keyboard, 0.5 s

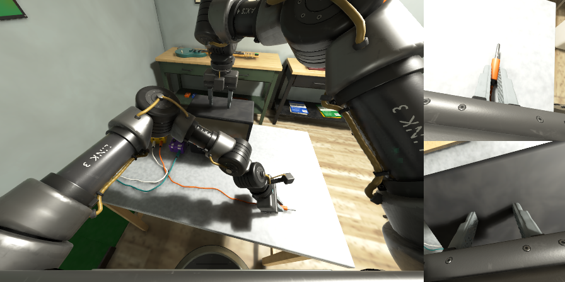R 31 297 486, 0 100 1, 97 0 -22, 59. L 241 525 182, 64 76 -15, -23 0 -97, 12. Base. Camera 549, 0 72 69, 100 0 0

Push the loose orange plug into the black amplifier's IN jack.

L> a73 r33 w54 q23 x12
